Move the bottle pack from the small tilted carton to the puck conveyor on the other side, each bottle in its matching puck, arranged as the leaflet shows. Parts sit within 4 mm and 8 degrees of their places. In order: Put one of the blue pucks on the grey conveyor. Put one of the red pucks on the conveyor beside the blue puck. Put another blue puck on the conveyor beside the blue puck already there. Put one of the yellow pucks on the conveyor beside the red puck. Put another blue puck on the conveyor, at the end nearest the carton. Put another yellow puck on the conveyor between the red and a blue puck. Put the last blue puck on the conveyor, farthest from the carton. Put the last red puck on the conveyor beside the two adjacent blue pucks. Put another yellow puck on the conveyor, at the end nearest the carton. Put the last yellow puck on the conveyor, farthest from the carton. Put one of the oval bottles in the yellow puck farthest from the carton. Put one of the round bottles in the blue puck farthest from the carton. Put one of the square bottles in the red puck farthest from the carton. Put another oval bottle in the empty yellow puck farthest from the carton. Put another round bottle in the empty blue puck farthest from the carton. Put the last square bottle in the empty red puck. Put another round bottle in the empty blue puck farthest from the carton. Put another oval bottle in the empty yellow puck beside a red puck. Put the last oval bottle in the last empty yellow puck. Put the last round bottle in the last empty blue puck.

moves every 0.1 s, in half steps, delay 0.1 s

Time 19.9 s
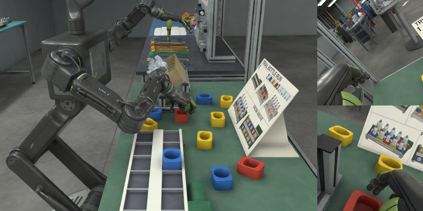C523 R524653588503595531599500488069t515505624i524588626m506589626r490540566l479539559e474619505 L526579663530595504405531489096t515512623i521394624m504394625r487393622l472396602e448578712

R498512499
hold
hold
hold
Rt500512500i500489500m501488500
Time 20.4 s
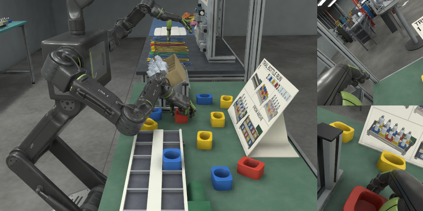C523 R524656588503595531599500488069t515505624i524588626m506589626r490540566l479539559e472621504 L526579663530595504405531489096t515512623i521394624m504394625r487393622l472396602e448578712

hold
Rt500511500i500489500m500488500
Rt500503500i500500499m500498499
Rt501513499i499496499m499495498r500500498l500501498
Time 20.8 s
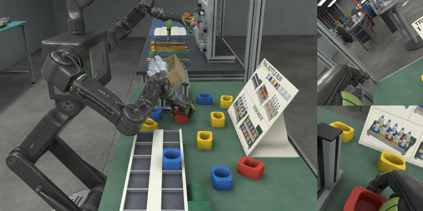C523 R524656588503595531599500488055t515510625i524581626m507580626r490540566l479539559e472621504 L526579663530595504405531489096t515512623i521394624m504394625r487393622l472396602e448578712

Rt501522497i499492499m499491497r500500497l501500497
R498490496t501524496i499490499m500489497r500500497l501500497e505492497
R496476492t501525496i499488499m500487497r500500497l501501497e506486492
R488464473i499487499r500500497l500500497e501482476
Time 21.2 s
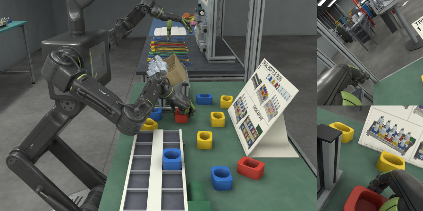C523 R524655588503595531599500488054t515512624i523581625m506581625r490540563l479539556e473620504 L526579663530595504405531489096t515512623i521394624m504394625r487393622l472396602e448578712

R481452447r500500497l500500498
R476450424r500500497l500500498
R471452411
R468456405r500501498l500501498e462474416
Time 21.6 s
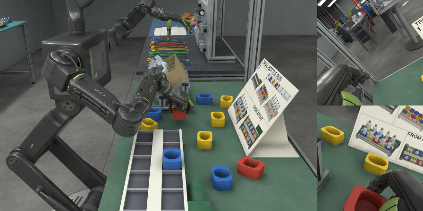C523 R520645576504595531599500488054t515512625i523581626m506581625r490540559l479539553e471617494 L526579663530595504405531489096t515512623i521394624m504394625r487393622l472396602e448578712

R466458404e455470416
R466460404e446468416
R466462404r499501499l500501499e439466419
R466462404e431464422
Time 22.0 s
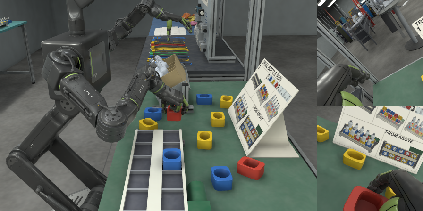C523 R513637555504595531599500488054t515512625i523581626m506581625r490541558l479540552e461611476 L526579663530595504405531489096t515512623i521394624m504394625r487393622l472396602e448578712

R465462406e422462428
R463462405r500501499l500501500e414458434
R463466405e405452437
R462468403500502500500
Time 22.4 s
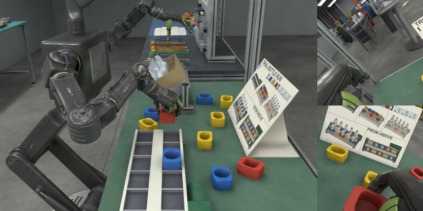C523 R505629534504595531599500488054t515512625i523581626m506581625r490542556l478542551e443602460 L526579663530595504405531489096t515512623i521394624m504394625r487393622l472396602e448578712

R462468403
R461472405499502502500
R459474404499502502500
R458476405502504501500
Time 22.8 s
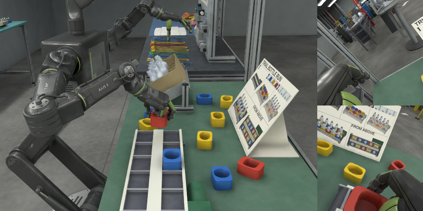C523 R497622513504595530599500487054t515512625i523581626m506581625r490542556l478542551e420591449 L526579663530595504405531489096t515512623i521394624m504394625r487393622l472396602e448578712

R456480404502504501500
R455482403
R453486404499504502500
R451492405
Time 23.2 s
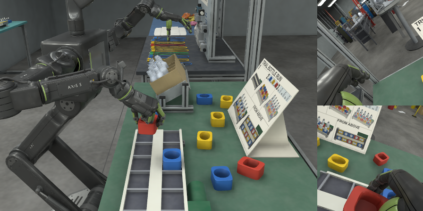C523 R487618492505595531599500484054t515512625i523581626m506581625r490542556l478542551e394578449 L525579663530595504406531489096t515512623i521394624m504394625r487393622l472396602e448578712

R448498408500504500500e414456534
R446504411
R442512413500502503500
R439522419500502503500
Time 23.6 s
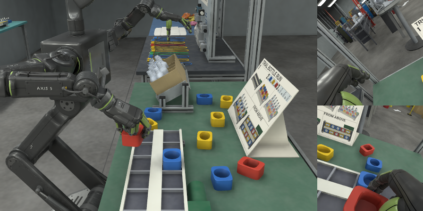C523 R475618473506595531598500482054t515512625i523581626m506581625r490542556l478542551e375567456 L525579663530595504406531489096t515512623i521394624m504394625r487393622l472396602e448578712

R442528426499502502500
R450526440
R466518460
R481508475500500500500
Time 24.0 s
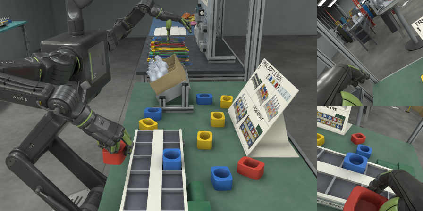C523 R463624458505595531598501480054t515512625i523581626m506581625r490542556l478542551e365565462 L525579663530595504406531489096t515512623i521394624m504394625r487393622l472396602e448578712

R495502491
hold
hold
hold
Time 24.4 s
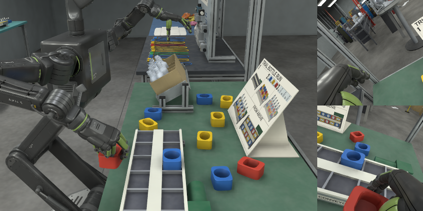C523 R461624456506595531598501480054t515512625i523581626m506581625r490542556l478542551e364565463 L525579663530595504406531489096t515512623i521394624m504394625r487393622l472396602e448578712

hold
R503500502
hold
R504500501
hold
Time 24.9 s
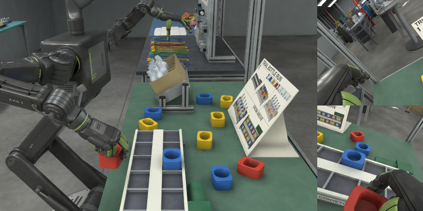C523 R461625456506595531598501480054t515512625i523581626m506581625r490542556l478542551e364565463 L525579663530595504406531489096t515512623i521394624m504394625r487393622l472396602e448578712

hold
hold
B500506503
B500517509
B501531516
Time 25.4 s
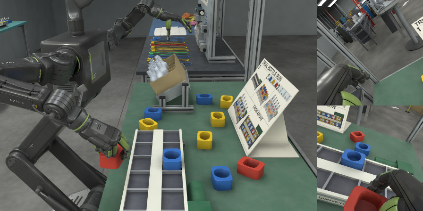C523 R462625457506595531598501481054t515512625i523581626m506581625r490542556l478542551e365565464 L525578663531595504406531488096t515512623i521394624m504394625r487393622l472396602e448578713

B501542521
B501551526
B500557529
B500559530
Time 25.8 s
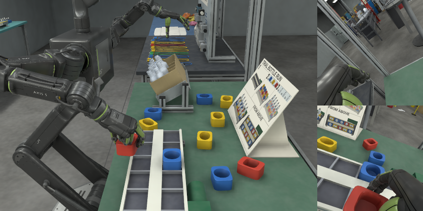C523 R474625477504595531599501487054t515512625i523581626m506581625r490542556l478542551e376565478 L524579688530595506406531482096t515512623i521394624m504394625r487393622l472396602e443579732

B501557529
B501552527
B500545523
B500536518
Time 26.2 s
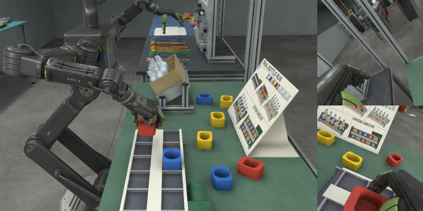C523 R488625508501595531600501495054t515512625i523581626m506581625r490542556l478542551e391565499 L520579722529595508408531474096t515512623i521394624m504394625r487393622l472396602e436578758

B501523512
B501510505
hold
hold
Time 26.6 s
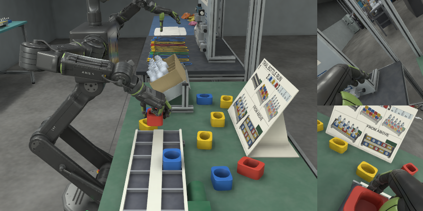C523 R494624522500595531600501499054t515512625i523581626m506581625r490542556l478542551e397565509 L517579737529595509409531471096t515512623i521394624m504394625r487393622l472396602e432578770

R500498500
hold
hold
Rt503524496r500501499
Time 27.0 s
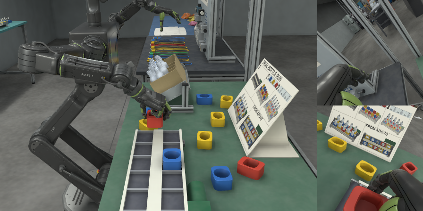C523 R493625520500595531600501499054t515512625i523581626m506581625r490542556l478542551e397565509 L517579735529595510409531471096t515512623i521394624m504394625r487393622l472396602e431578769

hold
hold
R492492491
R481486479
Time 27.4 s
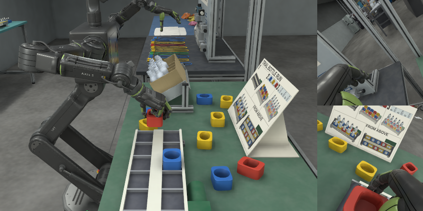C523 R493625521500595531600501499054t516512625i523581626m506580625r490543556l478542551e397565509 L517579736529595510409531471096t515512623i521394624m504394625r487393622l472396602e431578769

R461490459
R445500441500502500500
R438506427
R439512419
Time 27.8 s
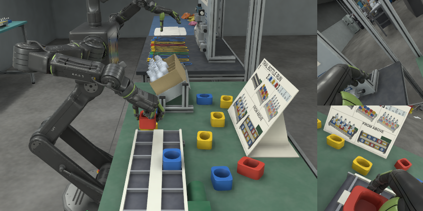C523 R485623513500595531600500498054t516512625i523581626m506580625r490543556l478542551e390565512 L517579736529595510409531471096t515512623i521394624m504394625r487393622l472396602e431578769

R456516411500502503500
R475516403t501524496
R504516401
R527518404
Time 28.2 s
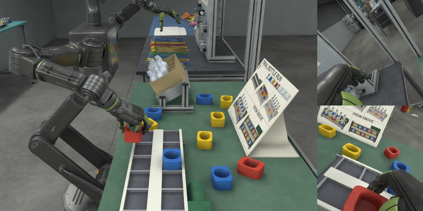C523 R475626493500595532600501497054t516512625i523581626m506580625r490543556l478542551e388569513 L517579736529595510409531471096t515512623i521394624m504394625r487393622l472396602e431578769

R536522416
R534524432
R522526459
R510526485
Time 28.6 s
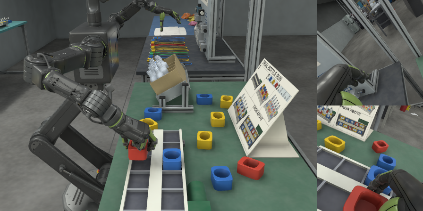C523 R480631475500595532600501497054t516512625i523581626m506580625r490543556l478542551e402574506 L517579735529595510409531471096t515512623i521394624m504394625r487393622l472396602e431578769

R504516498
hold
hold
Rt500524496m500488498
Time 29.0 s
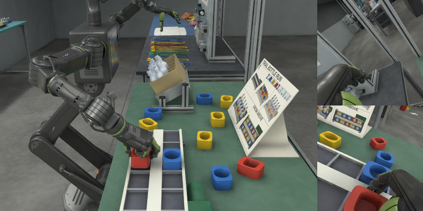C523 R482636473500595532600501497054t516512625i523581626m506580625r490543556l478542551e405576505 L517579735529595510409531471096t515512623i521394624m504394625r487393622l472396602e431578769

hold
R500502503501498496500
R501506506502494494500
R500510503
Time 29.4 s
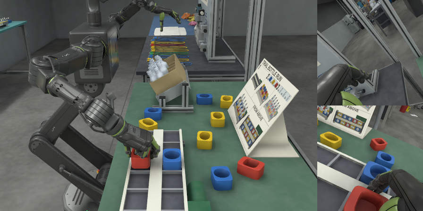C523 R482636473501595532600499498054t514512625i523581626m506581626r490543556l478542551e405576505 L517579735529595510409531471096t515512623i521394624m504394625r487393622l472396602e431578769

R502514501
R502514501
R503510502
R502504501
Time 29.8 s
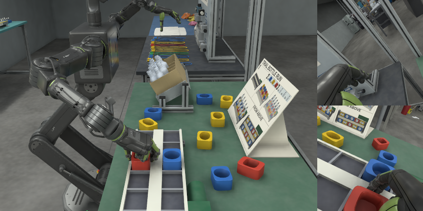C523 R482639473502595533600498500054t514512625i523581626m506581626r490543556l478542551e405577504 L517579735529595510409531471096t515512623i521394624m504394625r487393622l472396602e431578769

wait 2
Rt502518497i500491499m499490498
Rt501506500i500497500m500497500
Rt500499500i500501500m500501500
Rt500497500i500503500m500503500
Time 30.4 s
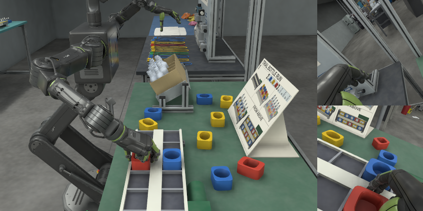C523 R482640473501595532600499500054t515512624i524581626m506581626r490543556l478542551e406577504 L517579736529595510409531471096t515512623i521394624m504394625r487393622l472396602e431578769

R500500503t499496500i500505500m500505500
Rt500493500i500508500m500508500r500498504l501498503
Rt500496500i500504500m500505499l500499503
Rt501498500m500502499r500498507l500498505
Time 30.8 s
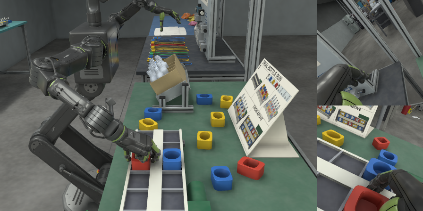C523 R481640473501595532600499500065t514507625i524587626m506587626r490543557l478541552e405577504 L517579735529595510409531471096t515512623i521394624m504394625r487393622l472396602e431578769

R502496501r500500504l500499503
R502482501r500500504
R503464502500498500500r500500502l501500502
R510446513500496500500r500500502
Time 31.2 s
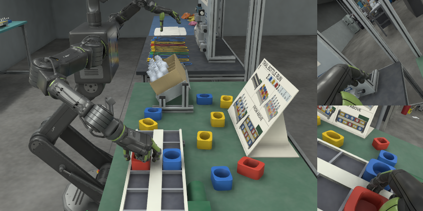C523 R482638473502595533600498500069t515505625i524588626m506589625r490541563l478540556e405577505 L517579735529595510409531471096t515512623i521394624m504394625r487393622l472396602e431578769

R520436529498492499500r500500502
R537450553497486498500l500500502
R553472575497482498500r500499501
R563492588497480498500
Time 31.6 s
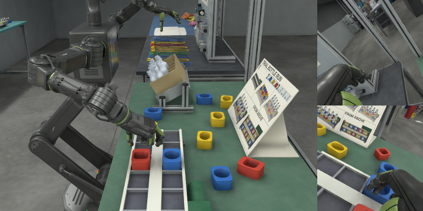C523 R486627479501595531600497506069t515505625i524588626m506589625r490541566l479539558e404575505 L517579735529595510409531471096t515512623i521394624m504394625r487393622l472396602e431578769

R565502592498478496500
R563508594498476496500
R561512594495476496500
R555512598495476496500
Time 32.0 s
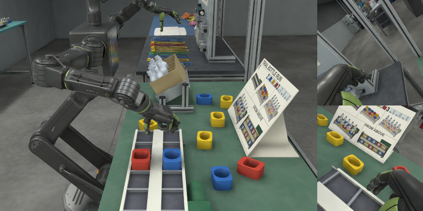C523 R499627498498596529597495523069t515505625i524588626m506589625r490540566l478539559e409575503 L517579736529595510409531471096t515512623i521394624m504394625r487393622l472396602e431578769

R551510599495474493500
R548508600495472493500
R547508599497472495500
R546510600497470495500
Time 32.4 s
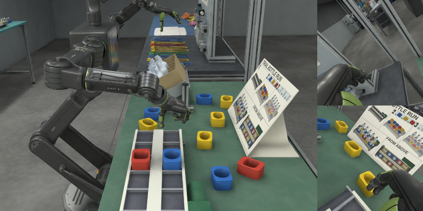C523 R511630519496597524591494542069t515505625i524588626m506589625r490540566l478539559e419577502 L517579736529595510409531471096t515512623i521394624m504394625r487393622l472396602e432578769

R544510602494470495500
R543508603494470495500
R542506602495470493500
R539506602495470493500
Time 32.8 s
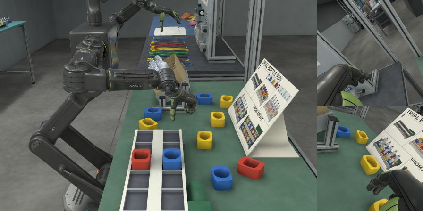C523 R521632541494598519579493561069t515505625i524588626m506589625r490540566l478539559e434581501 L517579736529595510409531471096t515512623i521394624m504394625r487393622l472396602e432578769

R539508602497470495500e586514517
R538508604495470496500e593508525
R538506604494470495500
R538506604495472493500
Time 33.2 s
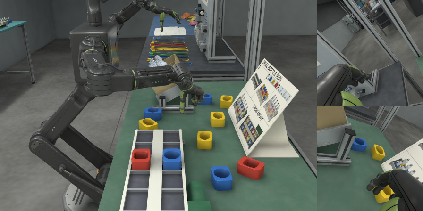C523 R530634564493599514562493578069t515505625i524588626m506589625r490540566l478539559e453584505 L517579736529595510409531471096t515512623i521394624m504394625r487393622l472396602e431578769

R536506603495472493500
R534508601495472493500
R533506603495472493500e587506561
R532506605497472495500e585504570
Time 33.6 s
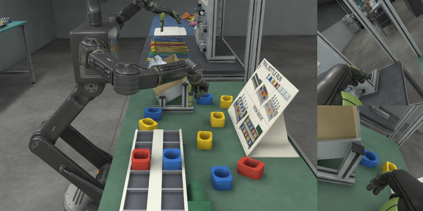C523 R538636586495600508543495590069t515505625i524588626m506589625r490540566l478539559e473587515 L517579736529595510409531471096t515512623i521394624m504394625r487393622l472396602e431578769

R533504603497474495500e578502575
R533506603495476496500
R532506605497476495500
R532506605497478495500
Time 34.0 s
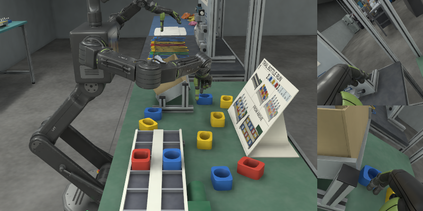C523 R546638609496600504524497597069t515505625i524588626m506589625r490540566l478539559e491588532 L517579736529595510409531471096t515512623i521394624m504394625r487393622l472396602e432578769

R532506602497480495500
R529510595497482495500e543502600
R524516583497484495500e534504596
R515522558498488496500e518506568
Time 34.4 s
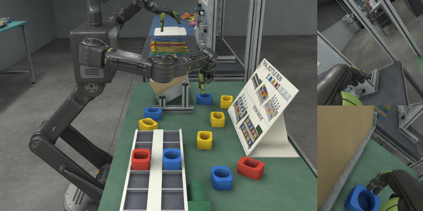C523 R554641631498600501509499600069t515505625i524588626m506589625r490540566l478539559e502590554 L518579736529595510409530471096t515512623i521394624m504394625r487393622l472396602e431578769

R508522532e507512539
R504512511501498498500
hold
hold
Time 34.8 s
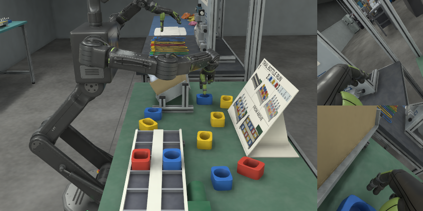C523 R556645640500600500502500600069t515505625i524588626m506589625r490540566l478539559e505592565 L517579736529595510409531471096t515512623i521394624m504394625r487393622l472396602e432578769

hold
hold
hold
R498498496
R497496495
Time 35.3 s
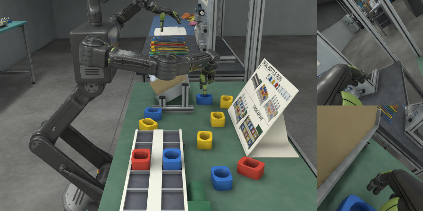C523 R556645640500600500502500600069t515505625i524588626m506589625r490540566l478539559e505592565 L517579736529595509409531471096t515512623i521394624m504394625r487393622l472396602e432578769

R495496496
hold
hold
R502506494
R505516491
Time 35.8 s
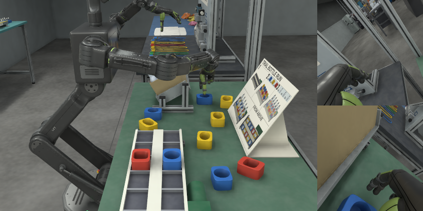C523 R556645640500600500503500600069t515505625i524588626m506589625r490540566l478539559e505592564 L517579736529595510409531471096t515512623i521394624m504394625r487393622l472396602e432578769

R503530492
R501540496
R498538496497500500500
R500524497
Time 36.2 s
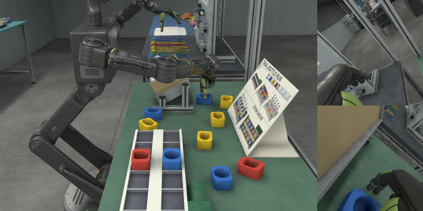C523 R557651639500600500503500600069t515505625i524588626m506589625r490540566l478539559e504596565 L517579736529595510409531471096t515512623i521394624m504394625r487393622l472396602e432578769

R498510499500500500500
hold
hold
hold
